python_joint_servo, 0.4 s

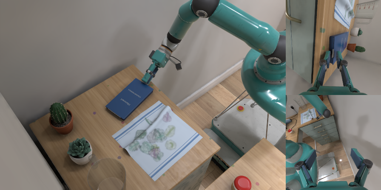R joints -12 13 113 38 51 95, 425 -13 269, 5 76 -64, 96 -22 -19, 96. L joints 28 44 109 79 -76 -112, 384 573 27, -20 86 -47, -11 45 88, 18. Torso joints 527. Camera -254 1082 1012, 47 -36 -80, -62 -78 -1
right.servo_j([-0.204, 0.221, 1.980, 0.663, 0.886, 1.665])
right.gripper.move(0.096)
left.servo_j([0.485, 0.775, 1.901, 1.385, -1.319, -1.951])
left.gripper.move(0.018)
torso.move(0.527)

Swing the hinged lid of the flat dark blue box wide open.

right.servo_j([-0.203, 0.221, 1.980, 0.663, 0.887, 1.665])
left.servo_j([0.521, 0.781, 1.882, 1.356, -1.300, -1.962])
left.gripper.move(0.000)
